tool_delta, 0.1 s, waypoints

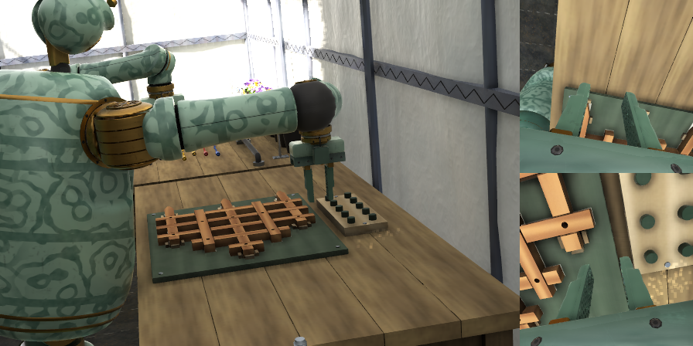R 86 442 1646, -1 100 -1, 99 1 16, 31. L -274 357 1991, 0 100 1, 99 0 15, 37. Base. Camera 515, -2 23 97, 99 10 0

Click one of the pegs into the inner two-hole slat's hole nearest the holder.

R527555514498501499500 L500500501500500500500 B500501500
